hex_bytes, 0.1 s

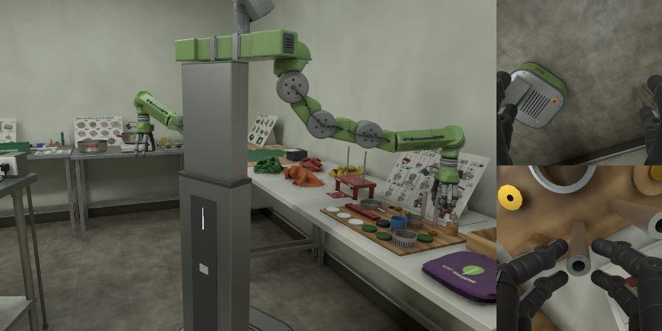R 736 430 1302, -1 100 0, 10 0 100, 22, tips 18 -18 147, 18 20 147, -18 20 147, -18 -20 147. L -515 327 1800, 0 100 0, 7 0 100, 126, tips 18 74 147, 18 -74 147, -18 -74 147, -18 74 147. Base. Camera 530, 0 22 98, 100 -1 0

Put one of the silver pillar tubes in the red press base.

800800800800800800E6780081D8008007EC8008007EC800800814800800800800800800800000800800800800800800800800800800800800800800800
